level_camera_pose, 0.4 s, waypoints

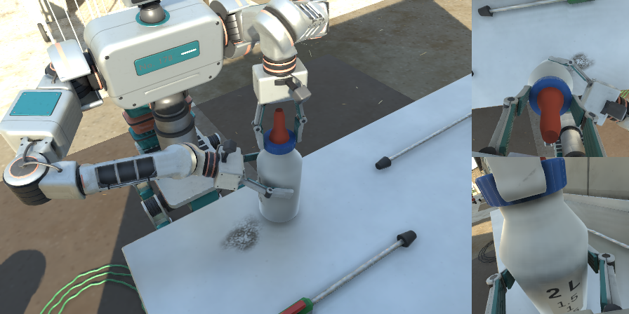R 71 649 603, 94 34 6, 6 1 -100, 109. L 59 519 603, 1 100 0, -98 1 -18, 75. Camera 1598, -5 69 72, 100 8 0
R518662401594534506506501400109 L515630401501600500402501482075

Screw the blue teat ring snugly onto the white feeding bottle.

R518662401594534506506501400103 L515632401500600500404500528066
